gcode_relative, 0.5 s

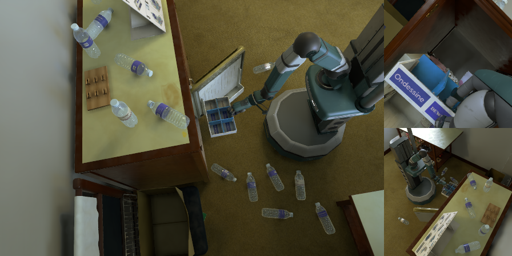R 576 67 672, 44 4 -90, 89 10 44, 0, tips 15 39 124, 22 52 125, 1 52 124. Base. Camera 716 630 2001, 7 -36 -93, -99 11 -12

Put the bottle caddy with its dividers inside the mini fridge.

G91 G1 X-0.2 Y-0.2 Z-46.7 A0.0 B0.0 C0.0 S0.5
M100 (thumb) -1.2 0.3 0.9
M100 (index) 0.1 -0.8 -1.1
M100 (middle) 0.8 -1.3 -0.3
